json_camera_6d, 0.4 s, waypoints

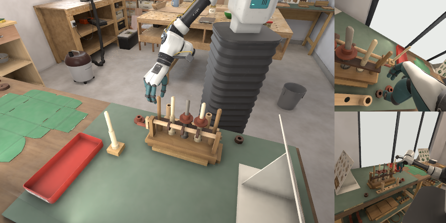R -39 -59 745, -1 77 64, -64 49 -60, 37, tips 15 21 124, 24 73 125, 7 73 125, -10 40 66, -21 39 59. Base. Camera 607, 1 -76 -65
{"arm": {"position": [-0.039, -0.059, 0.745], "rotation": [0.771, 0.411, -0.486, -0.636, 0.490, -0.596], "gripper": 0.037, "thumb": [0.015, 0.021, 0.124], "index": [0.024, 0.073, 0.125], "middle": [0.007, 0.073, 0.125], "ring": [-0.010, 0.040, 0.066], "little": [-0.021, 0.039, 0.059]}, "base": [0.000, 0.000, 0.000]}

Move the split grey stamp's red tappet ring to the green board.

{"arm": {"position": [0.045, -0.093, 0.659], "rotation": [0.899, 0.288, -0.331, -0.438, 0.575, -0.691], "gripper": 0.038, "thumb": [0.015, 0.020, 0.124], "index": [0.024, 0.073, 0.125], "middle": [0.007, 0.073, 0.125], "ring": [-0.010, 0.040, 0.066], "little": [-0.021, 0.040, 0.059]}, "base": [0.000, 0.000, 0.000]}
